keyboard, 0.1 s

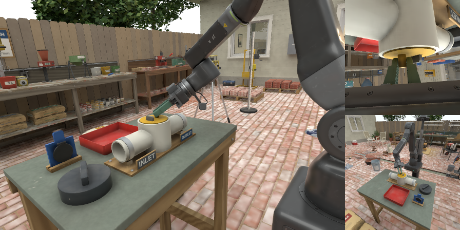R -66 199 694, -82 57 -7, 9 0 -100, 14. Base. Camera 332, -1 29 96, 100 5 0

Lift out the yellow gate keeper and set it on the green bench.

> r11 w2 x14
